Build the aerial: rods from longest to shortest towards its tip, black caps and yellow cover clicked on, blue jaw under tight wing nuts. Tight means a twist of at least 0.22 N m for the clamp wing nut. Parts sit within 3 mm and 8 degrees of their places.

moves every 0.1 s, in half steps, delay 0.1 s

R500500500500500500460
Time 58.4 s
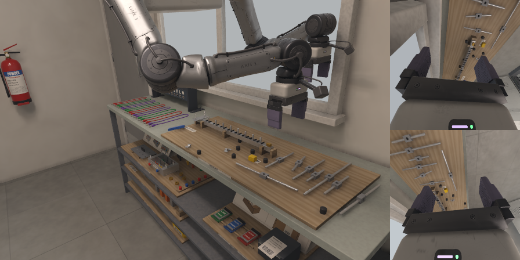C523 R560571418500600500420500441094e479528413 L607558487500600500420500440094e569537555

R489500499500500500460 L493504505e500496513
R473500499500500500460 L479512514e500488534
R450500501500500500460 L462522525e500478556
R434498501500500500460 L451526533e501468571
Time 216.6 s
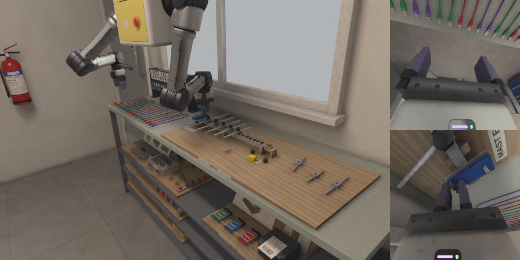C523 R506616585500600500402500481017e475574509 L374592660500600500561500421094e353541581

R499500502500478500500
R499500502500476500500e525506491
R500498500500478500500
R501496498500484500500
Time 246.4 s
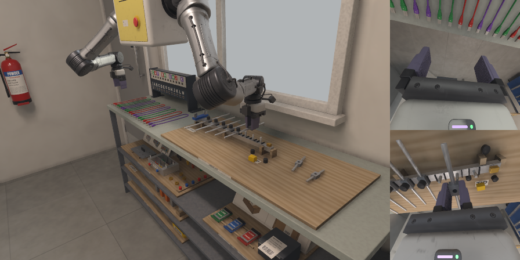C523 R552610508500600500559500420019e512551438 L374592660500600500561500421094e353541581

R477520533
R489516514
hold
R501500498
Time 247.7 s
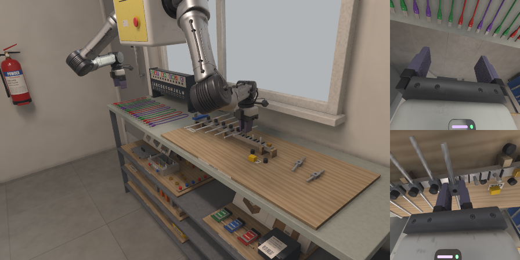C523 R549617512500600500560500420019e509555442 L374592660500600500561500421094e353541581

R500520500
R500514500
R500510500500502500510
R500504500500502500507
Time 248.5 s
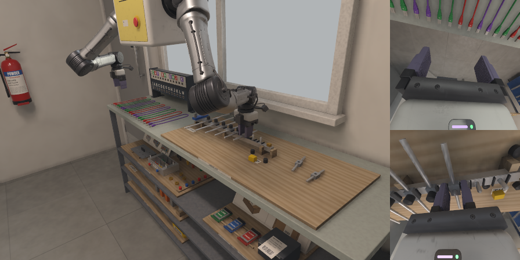C523 R549622512500600500559500419026e509556443 L374592660500600500561500421094e353541581

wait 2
R501480496
R501460488500502500503
R505450471500510500500
R507450452500518500500
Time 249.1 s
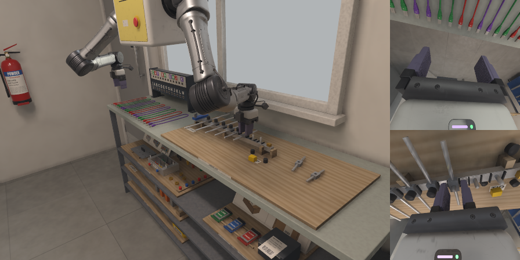C523 R549616510500600500558500418026e509553440 L374592660500600500561500421094e353541581

R509464431500524500500e472462455
R510486419500528500500
R507518432499524502500
R506544454499516502500
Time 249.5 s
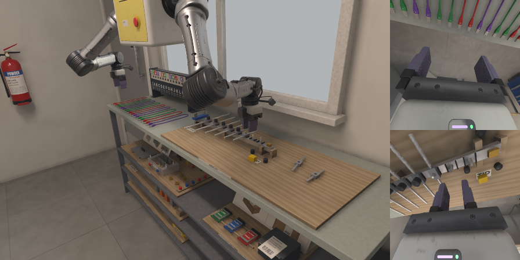C523 R551610496500600500542500409029e502546432 L374592660500600500561500421094e353541581

R503550477500510500500
R500544490
R500526497
hold
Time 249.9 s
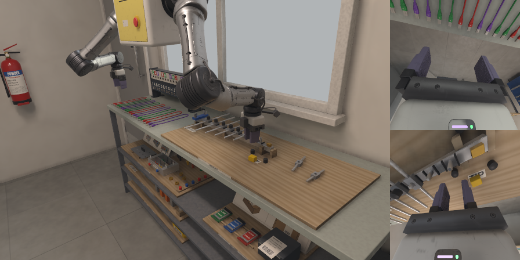C523 R551620491499600500536500407029e500547433 L374592660500600500561500421094e353541581

hold
hold
hold
R500514500
R500530500
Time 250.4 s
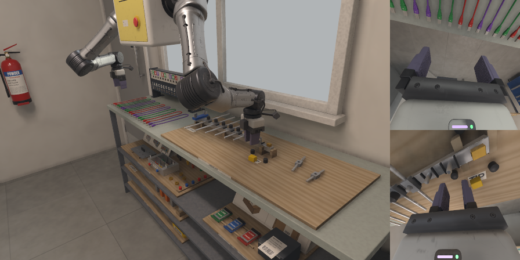C523 R551621491500600500536500407029e500548433 L374592660500600500561500421094e353541581

R499540502
R500540503
R500534500
R500526500
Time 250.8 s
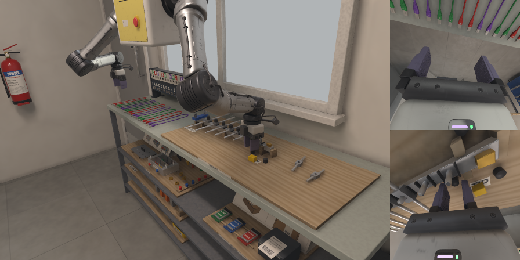C523 R551629491500600500536500407029e500551436 L374592660500600500561500421094e353541581

R498514499
R500504500
hold
R500500500500500500471
R500500500
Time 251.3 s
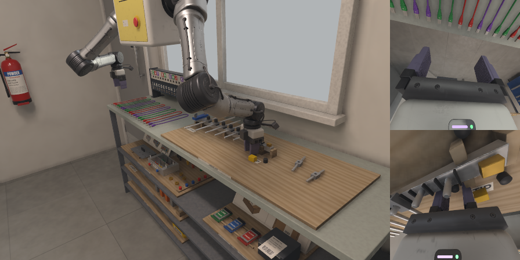C523 R551631491500600500536500407029e500552437 L374592660500600500561500421094e353541581

hold
hold
hold
hold
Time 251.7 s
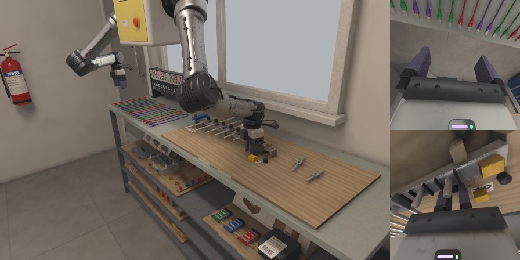C523 R551632491500600500536500407017e500552437 L374592660500600500561500421094e353541581

hold
hold
R500478500
R500456503
R498438509
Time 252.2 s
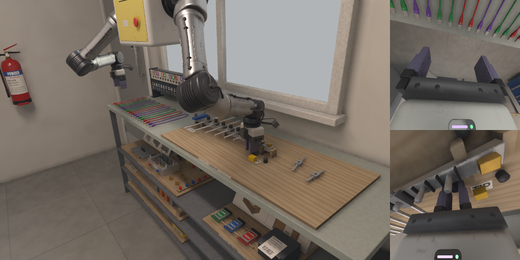C523 R551627491500600500536500407016e500550435 L374592660500600500561500421094e353541581

R497430520
R492432539
R490442558
R489462570
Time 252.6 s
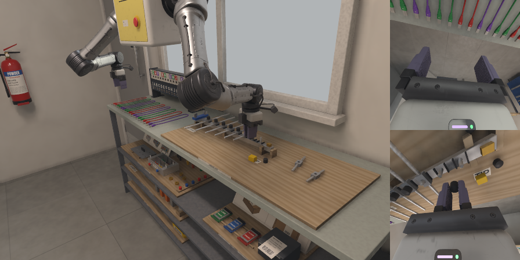C523 R550613499500600500536500407016e502550435 L374592660500600500561500421094e353541581

R488484567
R490500555
R492508539
R497506520
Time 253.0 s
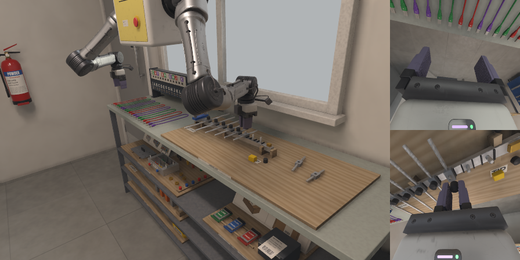C523 R548611511500600500536500407016e503556443 L374592660500600500561500421094e353541581

hold
R500500500
hold
R500502500
R500506500
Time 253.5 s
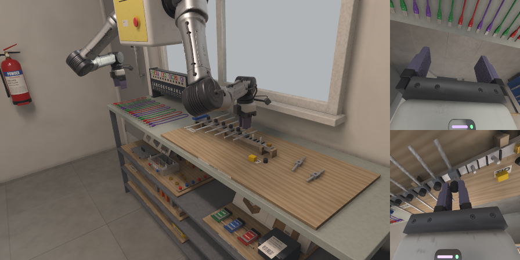C523 R548612512500600500536500407016e503557444 L374592660500600500561500421094e353541581

R501512498
R501514498
R500516500
R500516500
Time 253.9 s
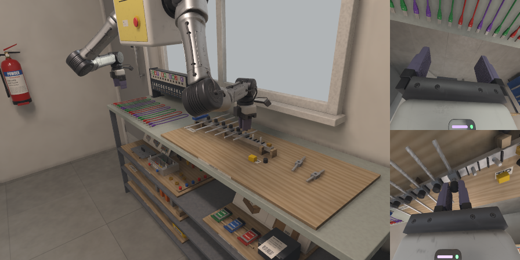C523 R548614512500600500536500407016e503557444 L374592660500600500561500421094e353541581

R500516500
R500512500
R500510500500500500510
R500504500500500500507
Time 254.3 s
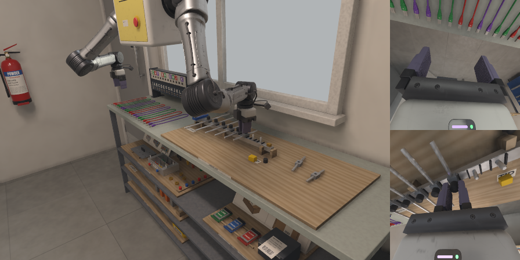C523 R548617512500600500536500407016e502558445 L374592660500600500561500421094e353541581

R500502500
hold
hold
hold
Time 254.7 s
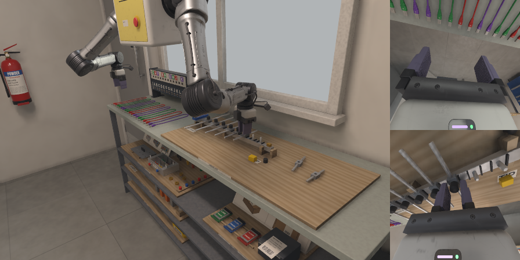C523 R548618512500600500536500407023e502558445 L374592660500600500561500421094e353541581

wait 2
R500490500
R500482500
R501482498
R501486498
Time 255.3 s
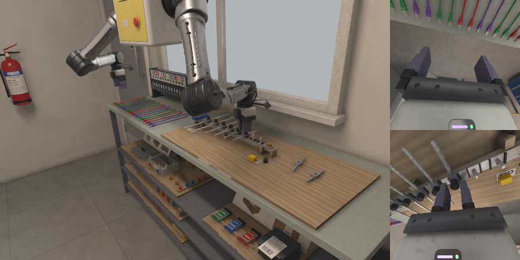C523 R548615512500600500536500407023e503557444 L374592660500600500561500421094e353541581

hold
hold
R500500500500500500476
hold
hold
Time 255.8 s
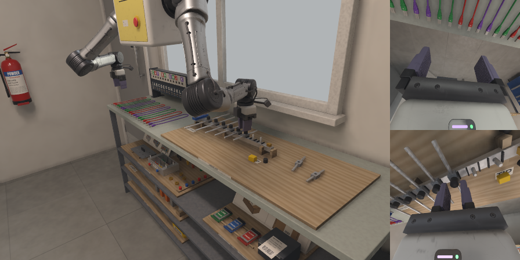C523 R548614512500600500536500407023e503557444 L374592660500600500561500421094e353541581

hold
hold
hold
R500502500
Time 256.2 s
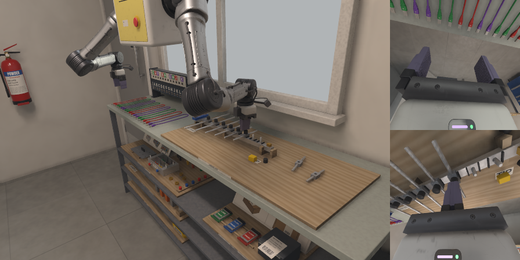C523 R548614512500600500536500407000e503557444 L374592660500600500561500421094e353541581

R500508500
R500514500
R500518500
R500522500
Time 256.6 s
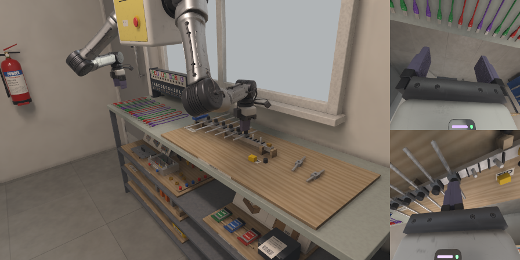C523 R548615512500600500536501407000e503557444 L374592660500600500561500421094e353541581

R499526502
R500528500
R500530500
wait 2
R500508500
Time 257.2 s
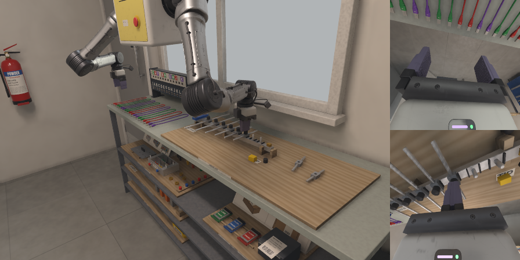C523 R548615512500600501536501407000e503557444 L374592659500600500561500421094e353541581

R502488497498500499530
R519476479498494499500
R539472457500488500500
R555488436500482500500
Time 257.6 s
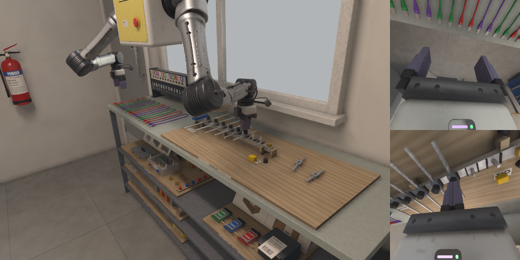C523 R550612509500600500539500408008e506554440 L374591660500600500561500421094e353541581

R564502425500478500500
R568510423500478500500
R569514422500478500500
R569514422500478500500
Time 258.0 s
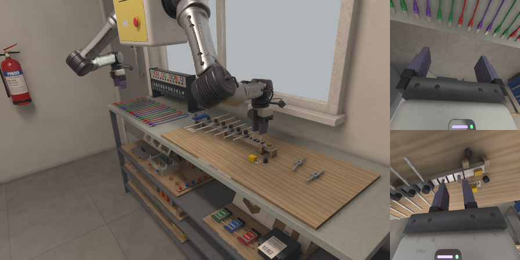C523 R564613493500600500553500415030e515543431 L374592660500600500561500421094e353541581

R567514421500476500500
R567514421500476500500
R568514423500478500500
R561514431500480500500
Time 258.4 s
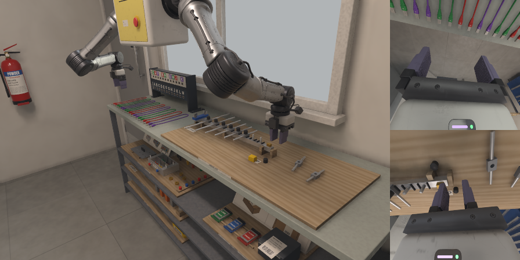C523 R579616476500600500567500426030e523535427 L374592660500600500561500421094e353541581

R554514441498482499500
R539516454498486499500
R527518468500492500500
R514512483500496500500
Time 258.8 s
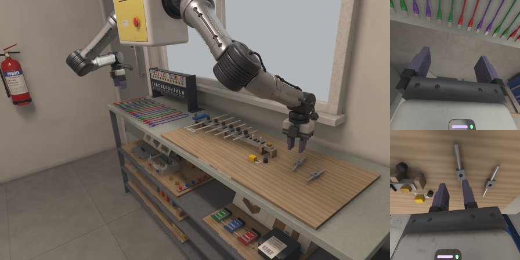C523 R589619464500600500575500434030e528533428 L374592660500600500561500421094e353541581

hold
hold
R500500500
R500502500
R500516503
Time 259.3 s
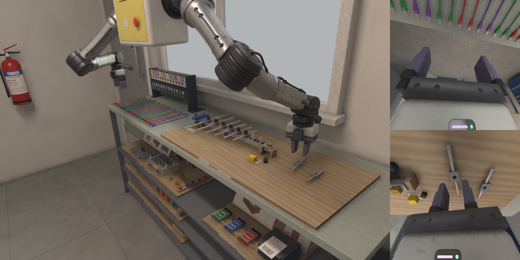C523 R590620462500600500576500435030e529533428 L374592660500600500561500421094e353541581

R500530503
R499538504
R499540502
R500536500
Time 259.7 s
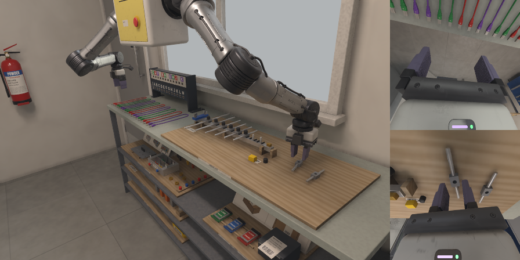C523 R590627463500600500576500435030e529538432 L374592660500600500561500421094e353541581

R500528500
R500514500
R500504500
hold
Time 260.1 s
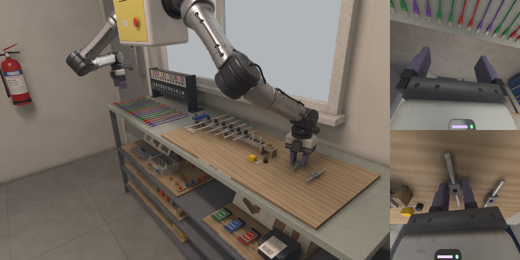C523 R590631463500600500576500435030e529540434 L374592660500600500561500421094e353541581

R500500500500500500470
R500500500
hold
hold
hold
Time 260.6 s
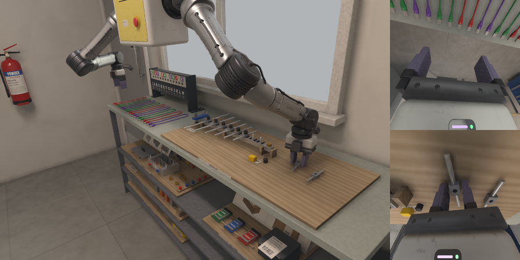C523 R590632463500600500576500435020e529540434 L374592660500600500561500421094e353541581

hold
hold
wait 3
R491482508
R482462519500504500500e486486482
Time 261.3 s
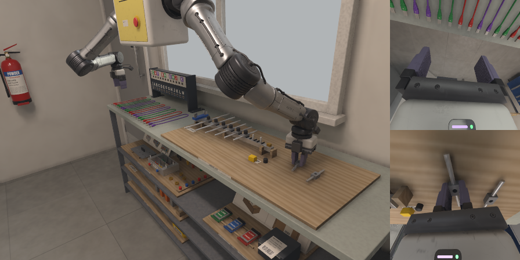C523 R590631463500600500576500435019e528539433 L374592660500600500561500421094e353541581

R470454535500506500500
R457454552500508500500
R445454564500510500500
R439456569500512500500
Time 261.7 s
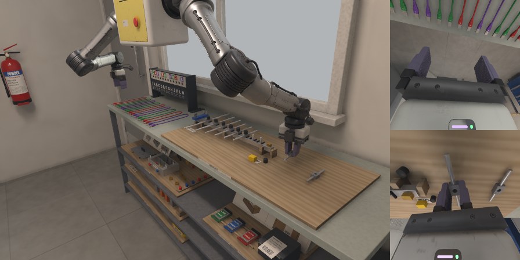C523 R582621472500600500573500431019e523537429 L374592660500600500561500421094e353541581

R436458572502512501500
R435460576502512501500
R435462576500512500500
R437466575500512500500
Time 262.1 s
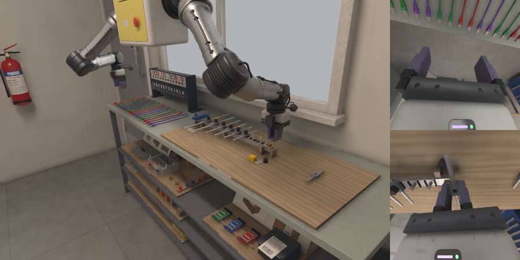C523 R569612488500600500566500425019e518540429 L374592660500600500561500421094e353541581

R441480568502512501500
R449496559502510501500
R465518541500506500500
R480530522500504500500
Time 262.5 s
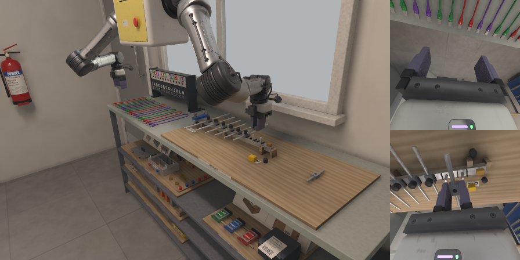C523 R557609502501600500560500420019e513547434 L374592660500600500561500421094e353541581

R491522508
R499508502
hold
hold
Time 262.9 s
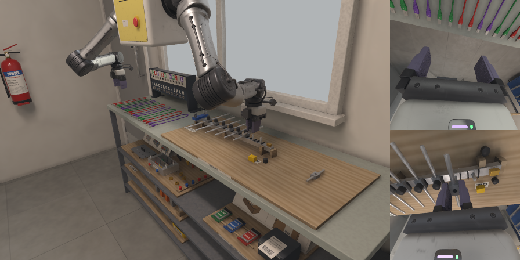C523 R555613503500600500559500419019e512549436 L374592660500600500561500421094e353541581

R501504498
R501510498
R502514501
R502516501
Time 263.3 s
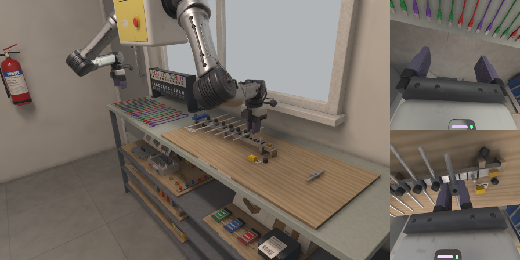C523 R555614503500600500559500419019e512549437 L374592660500600500561500421094e353541581

R500520500
R500522500
R500522500
R500520500
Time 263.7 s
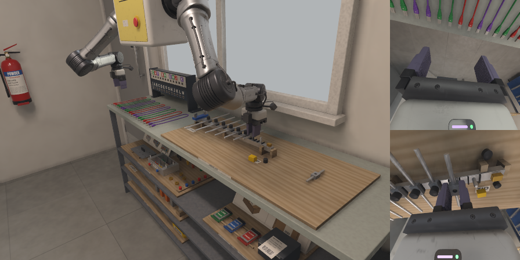C523 R555619503500600500559500419019e512551438 L374592660500600500561500421094e353541581

R500516500
R500510500500500500510
R500504500500500500507
hold
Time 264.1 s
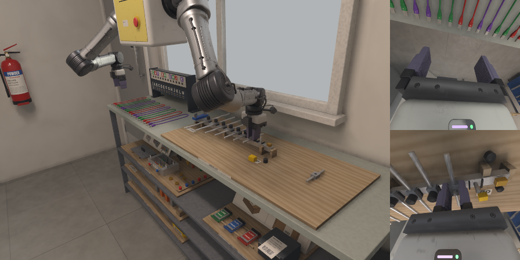C523 R555622503500600500559500419019e511551439 L374592660500600500561500421094e353541581

hold
hold
hold
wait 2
R503480500
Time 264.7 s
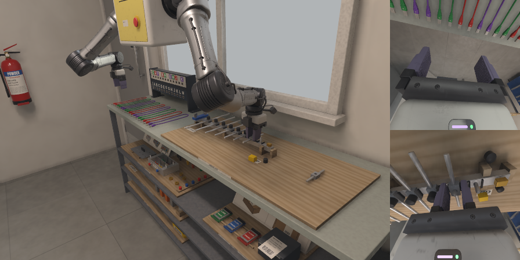C523 R555622503500600500559500419026e511552439 L374592660500600500561500421094e353541581

R507460498500502500503e502490491
R523450490500508500500
R539454482500514500500
R559476473500520500500
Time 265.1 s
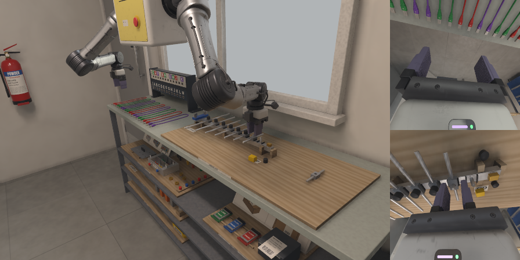C523 R559613502500600500556500417026e513549436 L374592660500600500561500421094e353541581

R573504468500524500500
R569524470499524502500
R554532476499520502500
R535536484500514500500
